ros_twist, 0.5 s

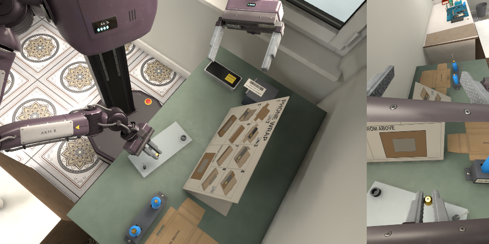R 412 -33 87, 64 37 -67, 50 -86 0, 13. L 440 142 567, 58 -70 -42, -81 -43 -41, 110. Base. Camera 635 -167 974, -29 30 -91, 53 84 10

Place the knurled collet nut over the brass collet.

right_twist: {linear: {x: 0.192, y: -0.115, z: 0.132}, angular: {x: 0.00, y: 0.01, z: -0.42}}
right_gripper: {position: 0.008}
left_twist: {linear: {x: 0.000, y: -0.001, z: 0.000}, angular: {x: 0.00, y: 0.00, z: 0.00}}
left_gripper: {position: 0.110}
cmd_vel: {linear: {x: 0.000, y: 0.000}, angular: {z: 0.000}}
